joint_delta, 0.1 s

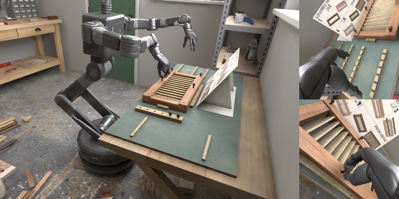R joints 93 32 -96 122 -129 94 -89, 439 -97 875, -6 -14 -99, 100 -6 -5, 8, tips 15 35 124, 24 57 125, 6 58 126, -11 43 56, -22 42 51. L joints 82 62 -64 83 101 -72 -31, 547 339 963, 0 -1 -100, -66 75 0, 96, tips 15 12 123, 24 -106 124, 6 -106 125, -10 -40 66, -22 -39 60. Torso joints 241. Base. Camera 642 -1271 1333, -20 86 -47, 97 26 5

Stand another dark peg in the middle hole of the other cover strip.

R494499495496494495500492t500509498i499497499m500494497r500500500l500499500 Lt500500500i500500500m500500500r500500499l500500500 B500500500
